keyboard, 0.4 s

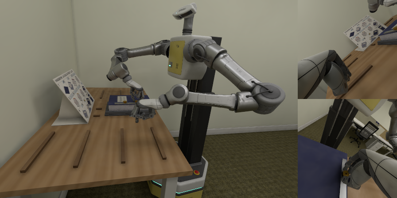R -67 332 971, -1 100 2, 99 1 -16, 14, tips 16 35 133, 26 65 134, 6 65 134, -11 46 60. L -35 317 629, -38 93 2, 92 38 -6, 0, tips 22 -47 87, 19 -52 134, 6 -47 80, -11 -43 72. Base. Camera 1180, 2 31 95, 100 -6 0

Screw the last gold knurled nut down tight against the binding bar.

R> a1 e19 thumb -1 -27 9 index 3 12 4 middle 0 9 4
